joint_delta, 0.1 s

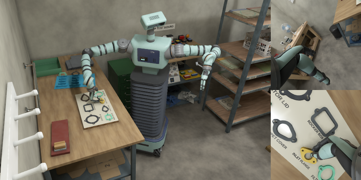R joints 69 71 -76 88 -107 88 -127, 470 -306 36, -50 55 -67, 40 -54 -74, 0, tips 13 35 105, 18 44 106, 4 45 105. L joints -50 75 66 131 106 -74 39, 322 459 224, 0 0 -100, -100 0 0, 81, tips 13 10 103, 18 -89 104, 3 -89 105. Torso joints 214. Base. Camera 1857 388 1126, -81 -23 -54, -28 96 1

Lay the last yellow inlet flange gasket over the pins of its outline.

R500500500500499499502500t501497500i500503501m500504500 L500501500500500500500500 B500500500
